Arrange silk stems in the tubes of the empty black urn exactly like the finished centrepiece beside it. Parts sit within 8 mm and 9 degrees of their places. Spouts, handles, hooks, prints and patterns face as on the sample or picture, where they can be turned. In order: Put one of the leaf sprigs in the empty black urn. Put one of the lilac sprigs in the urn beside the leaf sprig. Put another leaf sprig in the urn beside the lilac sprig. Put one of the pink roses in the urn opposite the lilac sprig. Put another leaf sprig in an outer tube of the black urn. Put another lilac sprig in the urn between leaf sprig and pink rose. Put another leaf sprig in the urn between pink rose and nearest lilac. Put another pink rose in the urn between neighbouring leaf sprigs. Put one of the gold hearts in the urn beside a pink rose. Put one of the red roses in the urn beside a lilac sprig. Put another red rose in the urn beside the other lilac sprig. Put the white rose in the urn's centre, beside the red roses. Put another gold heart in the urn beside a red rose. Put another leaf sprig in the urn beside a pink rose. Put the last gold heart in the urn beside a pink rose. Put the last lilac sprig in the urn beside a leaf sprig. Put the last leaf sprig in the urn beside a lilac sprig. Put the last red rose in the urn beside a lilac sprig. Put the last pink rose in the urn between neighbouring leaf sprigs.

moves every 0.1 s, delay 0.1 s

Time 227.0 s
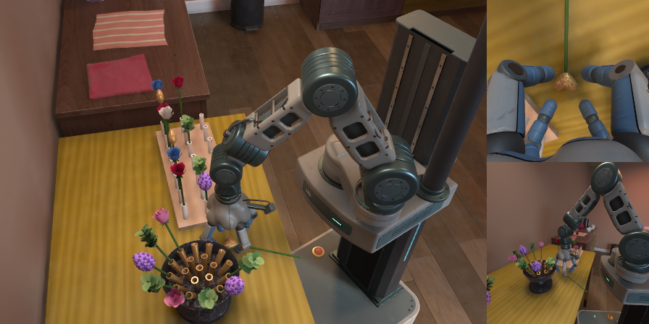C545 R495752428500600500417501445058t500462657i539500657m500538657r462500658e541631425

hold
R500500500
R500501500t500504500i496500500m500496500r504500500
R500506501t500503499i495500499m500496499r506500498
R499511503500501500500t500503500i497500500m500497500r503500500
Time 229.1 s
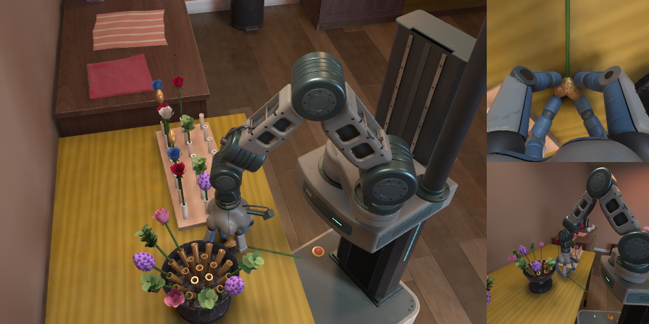C545 R494758429500600501416501446034t500474658i525500658m500527658r473500658e536634425

Rt500509497i489500495m500487495r512500495
Rt500511495i485500493m500483493r517500493
Rt500507497i491500496m500489496r511500496
R500499500i491500496
R500494500m500491496
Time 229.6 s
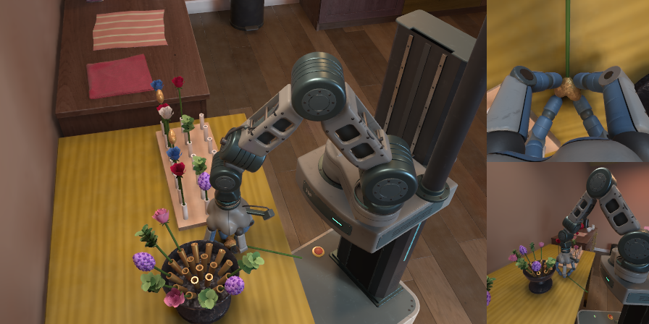C545 R494758429500600501416501446030t500476657i524500657m500524657r474500657e536634425

R500488500
R500483500
R500481500
R500481500
R500483501
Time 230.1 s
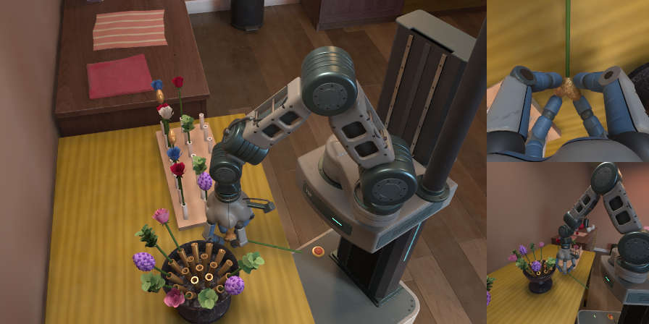C545 R494749429500600501416500446030t500476657i524500657m500525657r474500657e542630425

R500489501
hold
hold
hold
hold
R500492499499500501500
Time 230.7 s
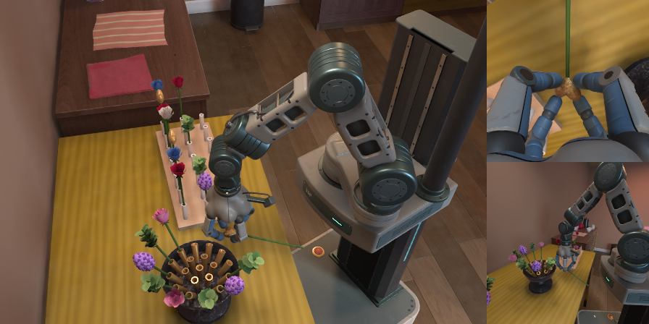C545 R494747429500600501416501446030t500476657i524500657m500525657r474500657e544629425

R499482498498499502500
R499470494496496504500
R498460491494493506500
R497456487492491508500t500508497i490499496r511499495
R496456485490489510500i488499495m500489496r513499495
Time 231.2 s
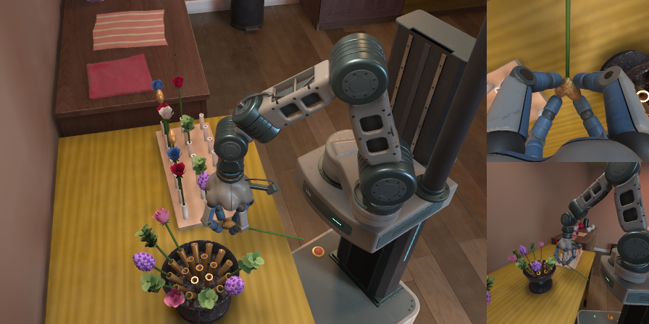C545 R493730425492599492421488440030t500476657i524500657m500525657r474500657e557623425

R493458484490488512500t500510496i487499494m500487495r515499493
R491460484490488513500i486499494r515499493e526496502
R489462484491489513500i486499494r515499493e520498503
R488464484491489513500i486499494r515499494
R488466484491489514500i486499494r515499494
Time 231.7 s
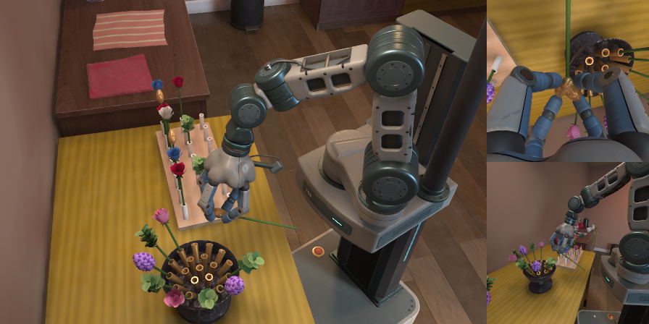C545 R488709416473592473441462429029t500476657i523500657m500524657r475500657e570621425

R488468484492489514500
R490469484493489515500i486499494r515499493
R490469484493490515500e504499495
R492471484493490515500
R492472483493490516500i486499494r515499493
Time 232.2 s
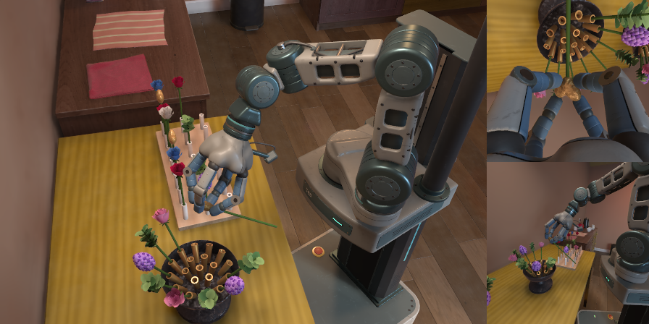C545 R482692407457578455468440426029t500476657i523500657m500524657r475500657e573620424

R494473482494489516500i486499494r515499493e501500496
R494474481495489516500i486499494r515499493e500500495
R493476479496490516500i486499494r515499493e500500497
R495478477496490516500i486499494r515499493
R496479476497490517500i486498494r515498493
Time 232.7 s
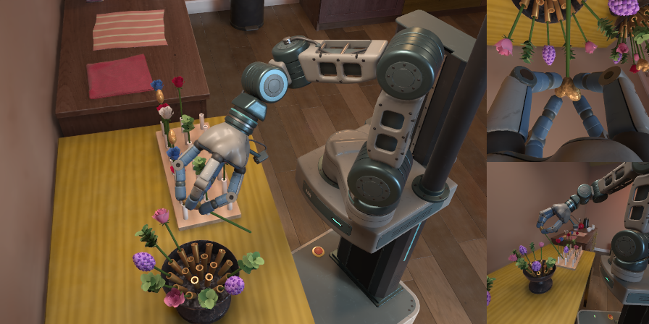C545 R479678396447560440501430429029t500476657i523500657m500524657r475500657e574620422

R494482474497491517500t500509496i488498494m499489496r513498494
R494485472498491517500t500510496i486498494m499488495r515498493
R495488471498491517500i486498494r515498493
R496494472498492518500i486498494r515498493
R497501473499494517500i486498494r515498493
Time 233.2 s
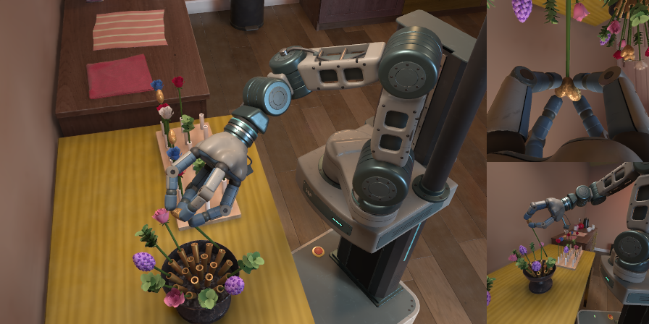C545 R476671381442540429534433434029t500476657i523500657m500524657r475500657e573620423

R496512476499496515500i486498494r515498493
R496520479499497511500i486498494m499488495r515498493
R497523488500498506500i486498494m499488495r515498493
R500521497500499503500i486498494m499488495r515498493
R501513501t500508496i488498495m499490496r513498494
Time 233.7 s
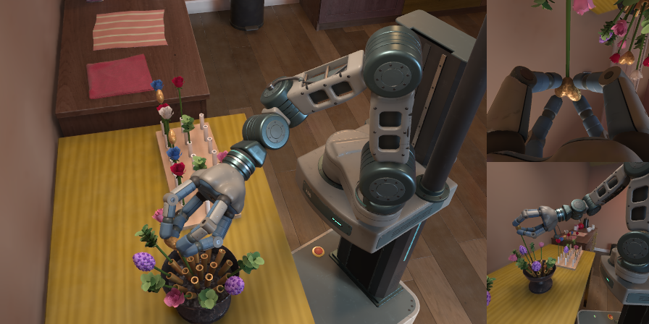C545 R474679373440529426549440436029t500476657i523500657m500524657r475500657e566621425

Rt500507497i491498496m499493497r511498495
Ri491498496r511498495
Ri491498496r511498495
Ri490498496r511498495
R500502502i490498496r511498495
R501505504i490498496r511498495
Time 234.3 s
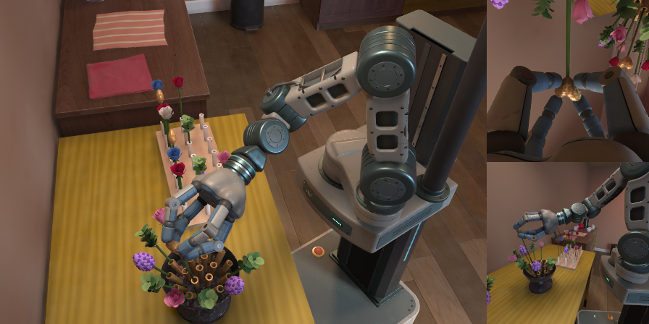C545 R474680373439529426549440437030t500476657i524500657m500525657r475500657e565621426

R501508505499500500500i490498496r511498495
R501510505i490498496r511498495
R500513504i490498496r511498495
R501516503i490498496r511498495
R501517503i490498496r511498495
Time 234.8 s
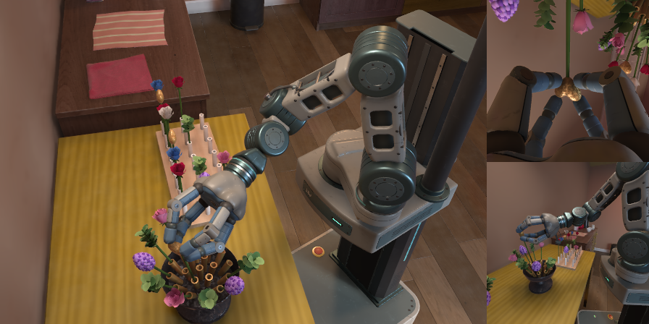C545 R475685375439528426549440437030t500476657i524500657m500525657r474500657e560623428

R501516503501500499500i490498496r511498495
R500514502i490498496r511498495
R500511500502500500500i490498496m499493498r511498495
R500506499i490498496r511498495
Ri490498496r511498495
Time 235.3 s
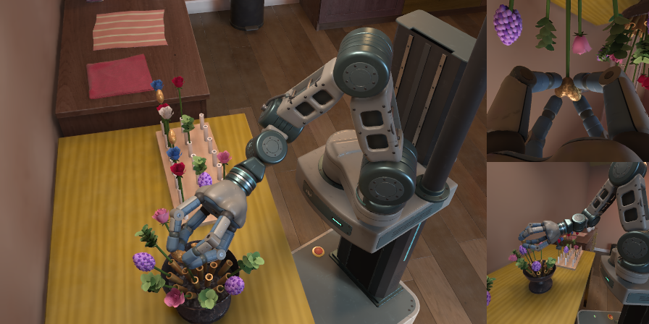C545 R475693376440530426549441436030t500476657i524500657m500525657r474500657e556624429

R500501500i490498496r511498495
R500501501500500499500i490498496r511498495
Ri490498496r511498495
Ri490498496r511498495
Rt500506498i493498497m500494498r509498497
Rt500502499i498499499m500498499r503499499
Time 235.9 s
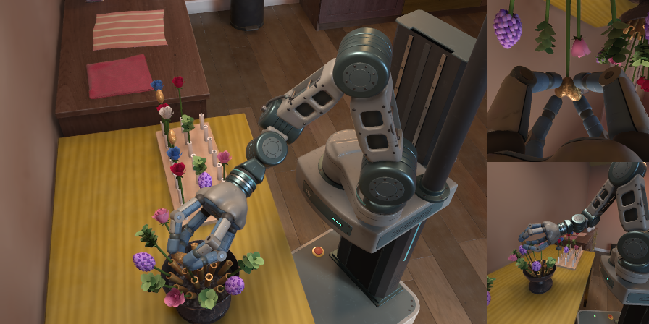C545 R475693376440531426548440436030t500476657i524500657m500525657r474500657e556624429

Rt500499500i501500500m500501500r499500500
Rt500497500i503500500m500503500r497500500
Rt500495500i505500500m500505500r495500500
Rt500488500i512500500m500512500r487500500
Rt500490500m500510500r491500500
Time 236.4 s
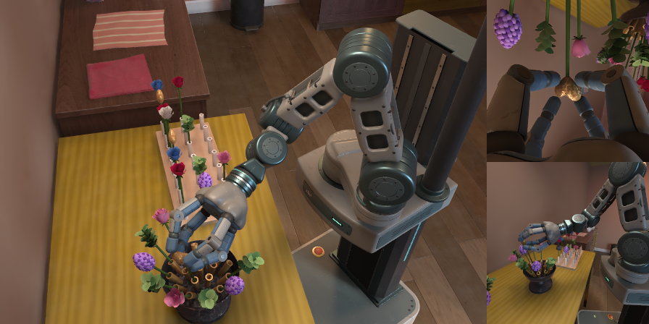C545 R475693376440531426548440436043t500469657i530500657m500531657r468500657e556624429

hold
Rr499500500
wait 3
Rt500497500i503500500m500503500r497500500
R500499501
R501499501
R502499503
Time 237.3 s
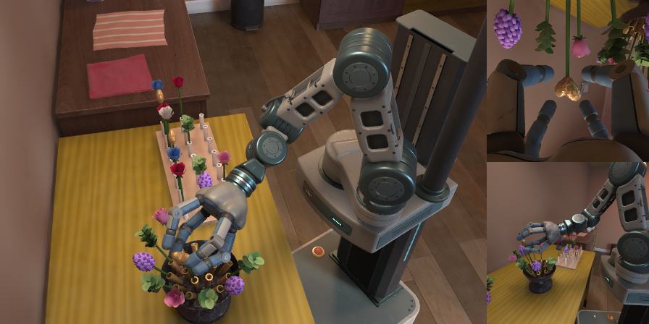C545 R475693376440531426548440436061t500460657i540500657m500540658r460500657e556624429

R506497507
R509494513
R509489518501501498500
R505486521501503494500
R500484521502506490500
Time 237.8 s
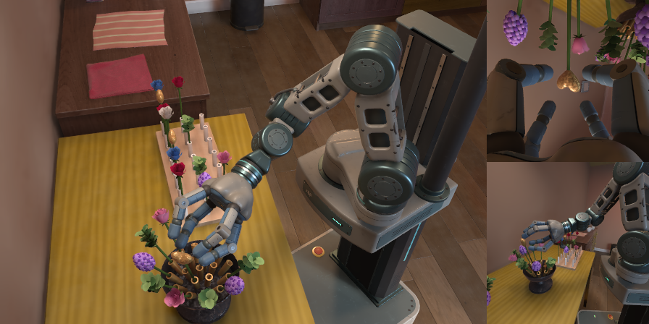C545 R479690382440533427546440435062t500459657i540500657m500540658r460500657e563622429

R495484520502509487500
R494484517501511485500
R494486515499512485500
R494487514498513485500
R494488514498514485500
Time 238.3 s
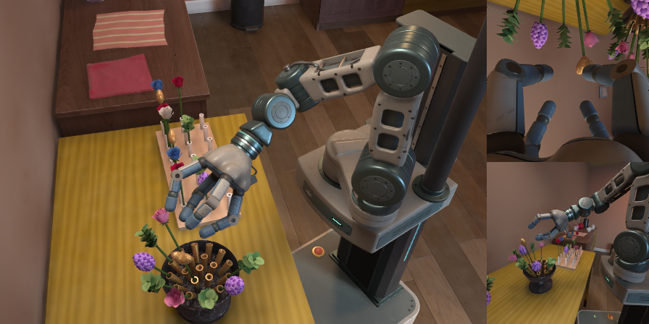C545 R477683392438548438518432429062t500459657i540500657m500540658r460500657e575620422

R495488515498514486500
R495488515497514487500
R495489516496515488500
R495489517496515488500
R497490517497515488500
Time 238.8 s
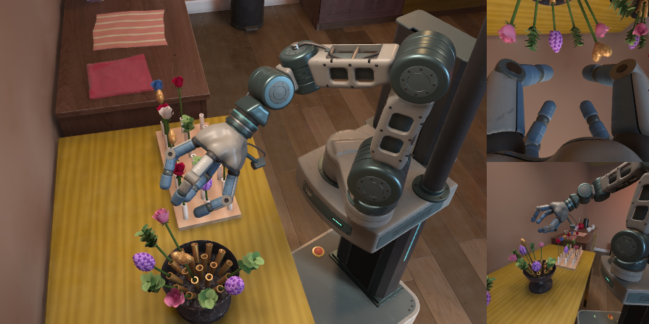C545 R474677401436561452482428433062t500459657i540500657m500540658r460500657e579620419

R497491518497516489500
R498492519496516490500
R499493520496516490500
R499496521496517490500
R500498521497517490500
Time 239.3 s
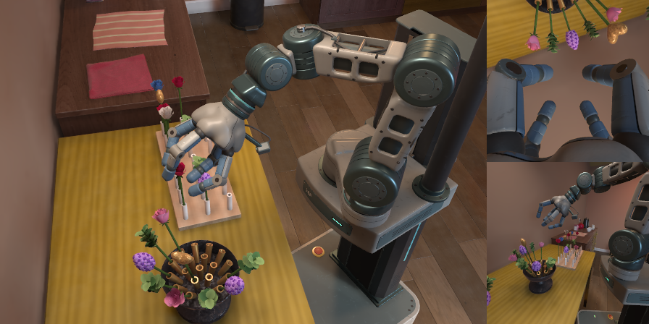C545 R473673411438570466451431448062t500459657i540500657m500540658r460500657e580621418

R500500521497517491500
R500502522497517492500
R500506522497518493500
R500509521497518493500
R500512520497518493500
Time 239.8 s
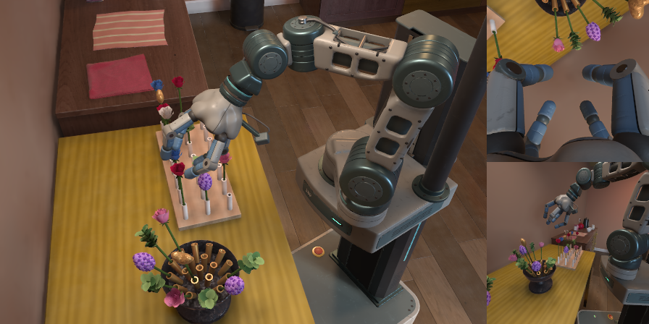C545 R473674423440578481427437472062t500459657i540500657m500540658r460500657e579621417

R499513519497519493500
R499515518498519494500
R499516518498519495500
R498517518498519496500
R498518517498519496500
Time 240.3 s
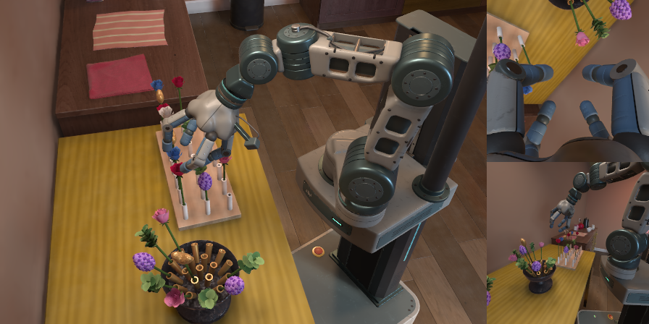C545 R473682433445583496416445502062t500459657i540500657m500540658r460500657e578620419

R497520516498519496500
R497521516498519497500
R497523518497519497500
R497525519497518498500
R495526517498513499500
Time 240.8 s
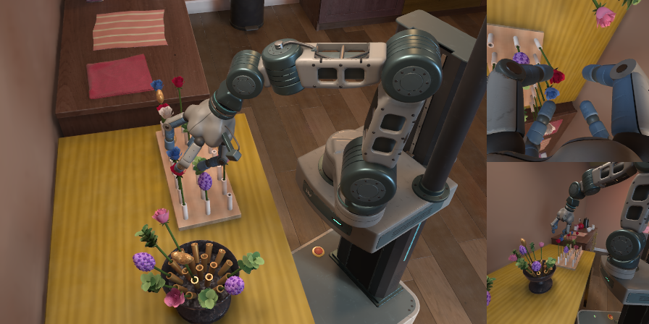C545 R472693442452587509419451533062t500459657i540500657m500540658r460500657e571620421

R494524513499507499500
R496515507
R498505502500501500500
hold
hold
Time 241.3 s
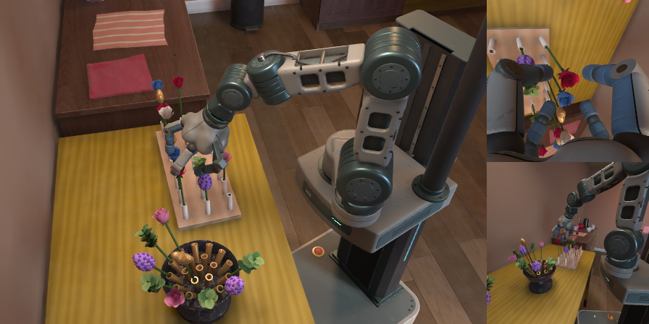C545 R470701447454588513423453542062t500459657i540500657m500540658r460500657e566620422

R500500500
R497505501t500512500i488500500m500488500r512500500
R493512501
R490517502t500512500i488500500m500488500r512500500
R491516502t500511500i488500500m500488500r512500500
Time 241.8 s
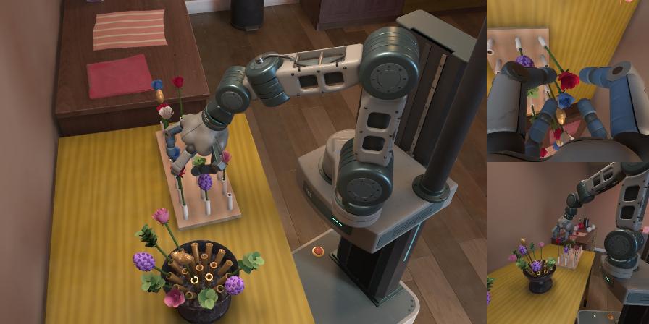C545 R468705447454588513422453542042t500470658i531500657m500531658r469500658e562620423

R494511502t500503499i495500498m500495498r505500498
R497506501501500500500t500504500i496500500m500496500r504500500
Rt500503499i496500498m500497498r504500498
R499502500500500499500t500507498i490500497m500491497r510500497
Rt500509495i485500493m500485493r516500493
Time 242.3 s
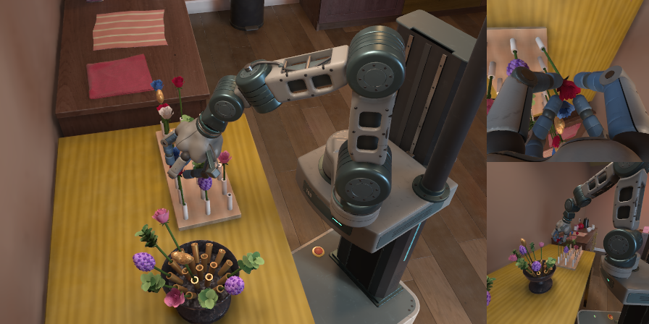C545 R466708448454588514422452541028t500477657i525500657m500524657r475500657e559620424

Ri484500493m500485493
hold
Rt500508497m500486494
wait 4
R499497500
R499489500
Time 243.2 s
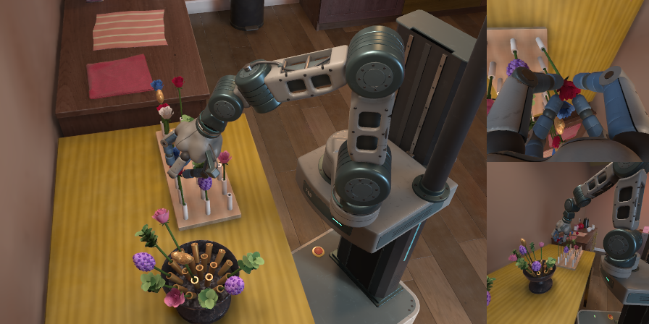C545 R466708448454588513422453542026t500478657i524500657m500523656r477500657e559620424

R499478500t500507497i487500495m500488495r512500495
R500467500t500508497i486500494m500487495r514500494
R500462499t500507497i487500494m500488495r512500494
R500462496500499499500t500505498i490500496m500490496r510500496
R500462487500496498500t500506497i488500495m500488495r512500495
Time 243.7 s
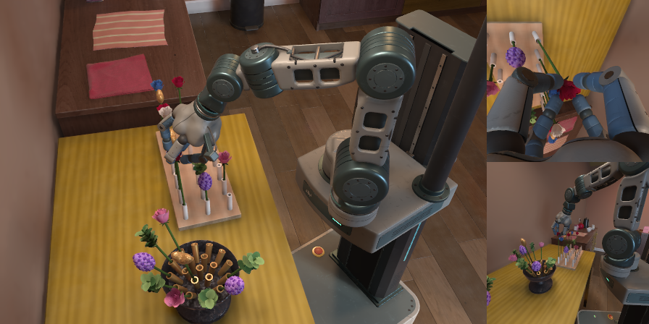C545 R466692447454588513422453541026t500478657i524500657m500523657r477500657e564620422

R500460476499492497500t500507497i486501494m500487494r513501494
R499460466499489495500t500508496i485501493m500485493r515501493
R498461461499487494500
R496466456500485493500t500508497i485501493r515501493
R495471452500485493500i485501493r515501493
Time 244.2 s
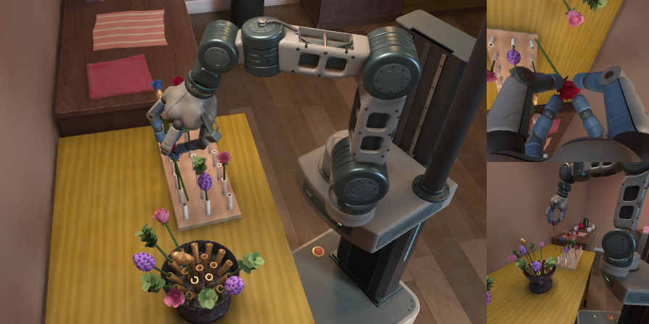C545 R465672430460592504412461525026t500478656i524500657m500523657r477500657e563620423

R493479447499485494500
R491487445498485494500
R491497444498485494500
R490508445499485495500e472506490
R491518448499486495500e474507488
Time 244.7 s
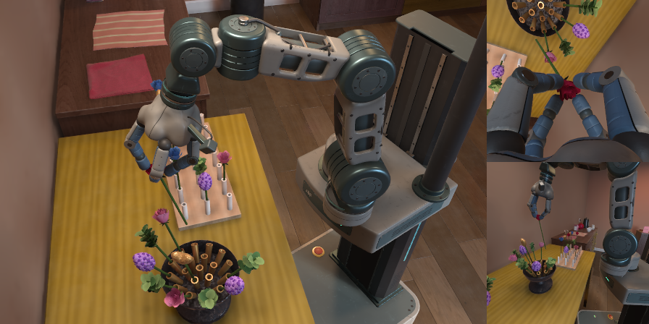C545 R461667402471595494404471501026t500478657i524500657m500523657r477500657e549621420

R493526454499488496500e478507490
R496528468499492497500e487505493
R499527484499495498500
R502518493
R502509499
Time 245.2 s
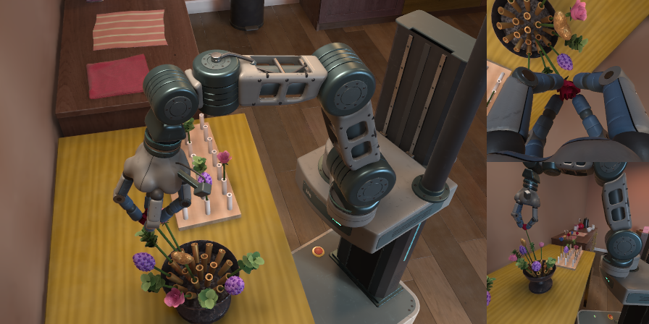C545 R460679387477597490404476489026t500478657i524500657m500523657r477500657e543624416

R500503500t500506498i487501495m500488495r512501495
Rt500504498i489501495m501490496r510501496
Ri489501495r510501496
Rt500505498i489501495r510501496
R501500501499500502500i489501495r510501495
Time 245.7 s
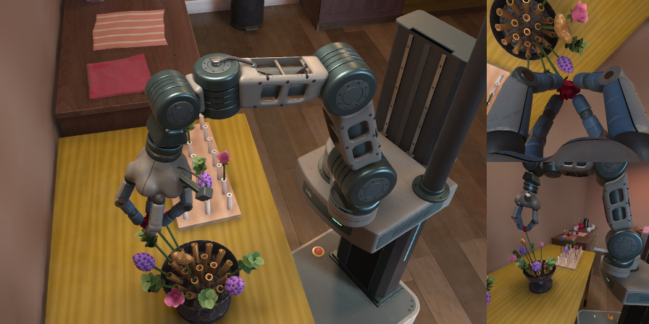C545 R460680387477597489404476489026t500478657i524500657m500523657r476500657e544624416

R501501501498500503500i489501495r510501495
R502502501498500503500i489501495r510501495
R501504501499500502500i489502495m501490496r510502496
R502508500i489502495m501490496r510502496
R502511500i489502495m501490496r510502496
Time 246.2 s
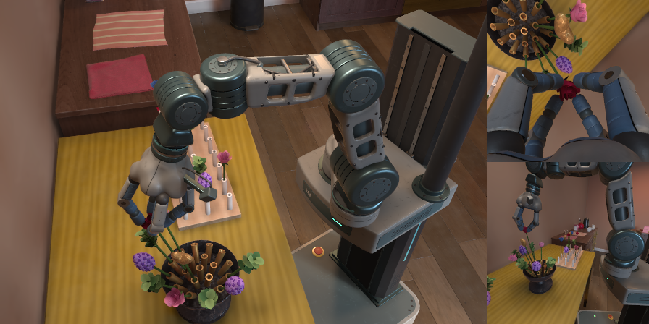C545 R461682388473595487405471490026t500478657i524500657m500523657r476500657e547623417

R503514501i489502495m501490496r511502496
R504516501i489502495m501490496r511502496
R504516501i489502495r511502495
R502515501i489502495r510502495
R500512501500500499500i489502495r510502495
